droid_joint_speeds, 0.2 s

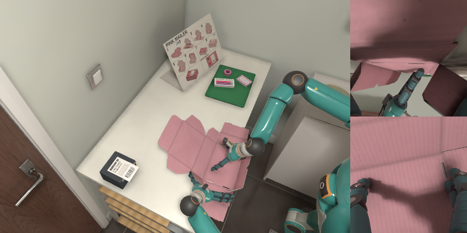R joints 118 40 -108 104 -121 64 17, 559 -61 819, 51 -7 -86, -9 -100 3, 126, tips 0 -76 145, 12 74 147, -12 70 148. L joints 68 45 -41 71 -69 74 14, 548 84 810, -14 -77 -62, 99 -16 -2, 126, tips 0 101 126, 12 -104 127, -12 -104 127. Torso joints 421. Base. Camera 488 572 1880, 28 -55 -78, -89 -45 0

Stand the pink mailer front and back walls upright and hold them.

[-0.01, -0.05, 0.03, -0.04, 0.01, 0.09, 0.14, 0.08, 0.000, 0.000, 0.000, 0.000, 0.000, 0.000, 0.000, 0.011, 0.000, 0.12, -0.10, -0.04, -0.28, 0.04, 0.23, -0.24, 0.00, 0.000, 0.000, 0.000, 0.000, 0.013, 0.008, 0.000, 0.000, 0.000, 0.000, 0.000, 0.000, 0.00]
